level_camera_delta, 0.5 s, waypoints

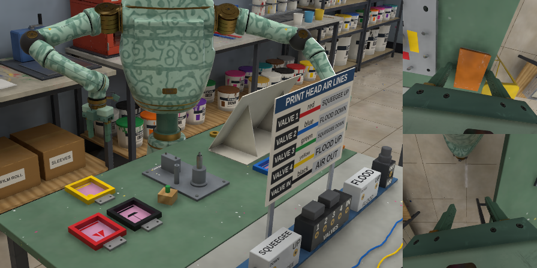R -359 736 1681, 1 100 -1, 88 -1 -47, 68. L 561 815 1832, 0 100 0, 67 0 75, 79. Base. Camera 830, 1 39 92, 100 -3 0

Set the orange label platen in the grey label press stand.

R500500500 L499500500500500499468 B500500500
